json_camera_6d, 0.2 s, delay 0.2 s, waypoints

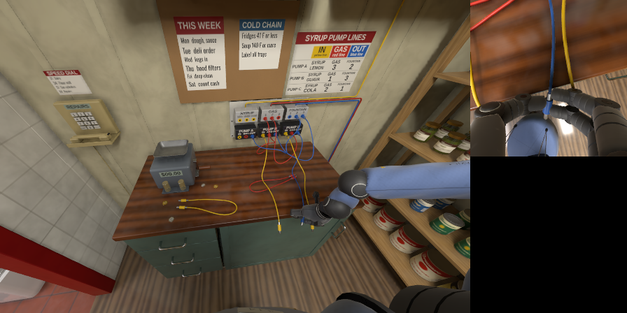R 322 293 748, -5 48 88, 98 21 -6, 5, tips 0 -15 158, 15 13 160, -15 13 160. Base. Camera 1602, -1 -76 -65
{"arm": {"position": [0.322, 0.293, 0.748], "rotation": [0.216, -0.850, 0.480, 0.975, 0.213, -0.061], "gripper": 0.005, "thumb": [0.000, -0.015, 0.158], "index": [0.015, 0.013, 0.160], "middle": [-0.015, 0.013, 0.160]}, "base": [0.000, 0.000, 0.000]}

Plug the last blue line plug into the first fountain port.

{"arm": {"position": [0.320, 0.287, 0.746], "rotation": [0.214, -0.850, 0.481, 0.975, 0.214, -0.057], "gripper": 0.000, "thumb": [0.000, 0.001, 0.147], "index": [0.015, -0.002, 0.151], "middle": [-0.015, -0.003, 0.152]}, "base": [0.000, 0.000, 0.000]}
